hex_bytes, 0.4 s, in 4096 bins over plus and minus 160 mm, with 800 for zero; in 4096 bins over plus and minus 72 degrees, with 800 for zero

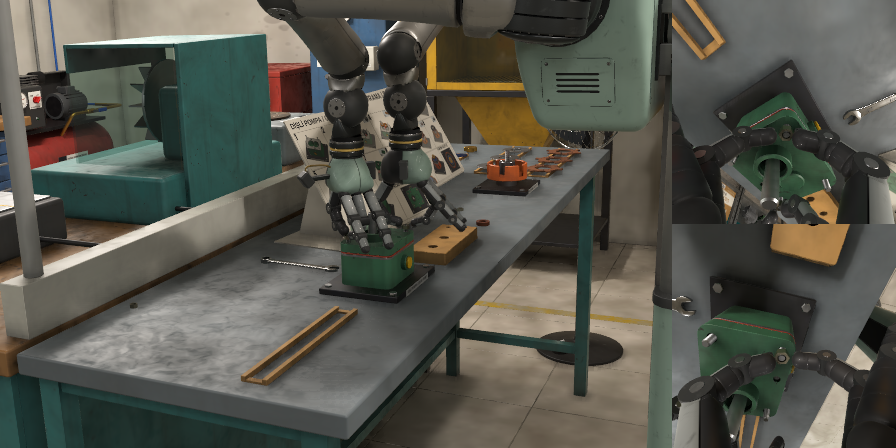R 114 414 1563, 0 100 1, 99 0 -15, 14, tips 0 -17 129, 23 99 132, 0 15 130, -23 100 132. L 7 414 1503, -1 100 0, -46 -1 89, 13, tips 0 17 129, 23 -102 130, 0 -14 130, -23 -100 131. Base. Camera 511, -1 25 97, 100 4 0

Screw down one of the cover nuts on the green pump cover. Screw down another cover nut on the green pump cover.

8067FC7FF8037FC5FAF5E8008117EF8007F08108007CE7E68007E08197F58048008047FF5F9FFF8007EA7ED80084583A8008377E280083D83A800800800
